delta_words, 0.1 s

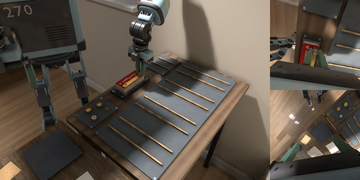R -358 372 461, 0 100 0, 95 0 32, 110. L 18 566 807, 0 100 0, 75 0 -66, 19. Base. Camera 627, -1 64 77, 100 2 0

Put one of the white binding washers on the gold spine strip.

R right 0 L up 2 close 6 B500500500
